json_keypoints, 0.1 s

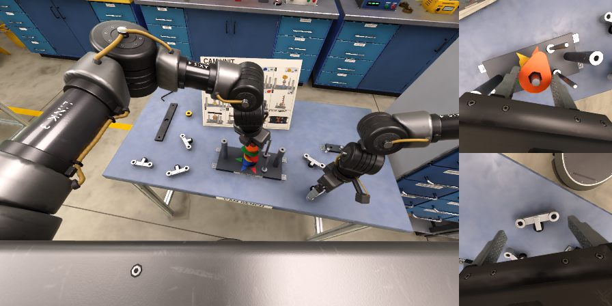R 358 -340 917, 0 0 -100, -46 89 0, 109. L 499 -87 991, 21 -18 -96, -65 -76 0, 55. Base. Head 0 57. Camera 120 0 1519, 54 0 -84, 0 -100 0
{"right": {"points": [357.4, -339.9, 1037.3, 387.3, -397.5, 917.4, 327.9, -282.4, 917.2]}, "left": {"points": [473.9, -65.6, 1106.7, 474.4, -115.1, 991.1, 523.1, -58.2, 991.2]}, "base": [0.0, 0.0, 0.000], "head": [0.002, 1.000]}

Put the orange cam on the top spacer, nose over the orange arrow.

{"right": {"points": [357.2, -339.9, 1037.3, 387.1, -397.5, 917.4, 327.7, -282.5, 917.2]}, "left": {"points": [473.8, -64.6, 1097.4, 478.5, -109.6, 981.9, 519.3, -62.0, 982.0]}, "base": [-0.1, 0.0, 0.000]}
